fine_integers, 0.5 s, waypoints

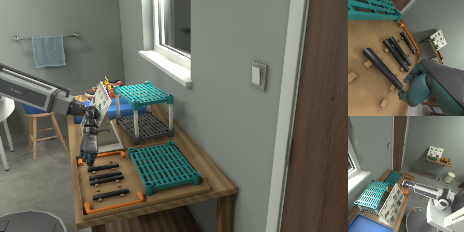R 495 -217 38, -30 -3 -95, 12 -99 0, 7, tips 15 29 122, 15 66 123, 6 36 87, -8 31 78, -18 32 70. Base. Camera 618 -1507 738, 19 91 -36, 98 -21 -2
49511,-21654,3769,30835,1869,-4754,682,1507,2902,12209,1543,6552,12255,599,3615,8728,-849,3127,7833,-1794,3193,7050,0,0,0

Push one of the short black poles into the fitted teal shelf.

49821,-21996,3076,30818,2005,-4865,685,1510,2897,12221,1491,6591,12266,677,3650,8670,-856,3149,7769,-1819,3232,7024,1,1,0
